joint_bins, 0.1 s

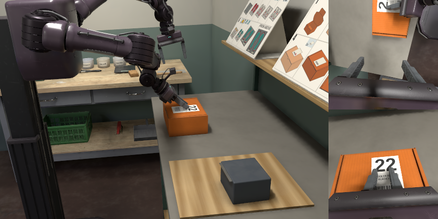R joints 77 0 -108 82 -58 -58 -16, 549 81 951, 74 1 -67, 1 -100 0, 27. L joints 125 47 -124 104 -71 12 54, 527 252 1123, 19 0 -98, -98 0 -19, 92. Torso joints 833. Base. Camera 363 -1213 1449, 7 93 -37, 99 -9 -5

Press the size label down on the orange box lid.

128 128 128 128 128 128 128 63 128 128 128 128 128 128 128 214 128 128 128 128
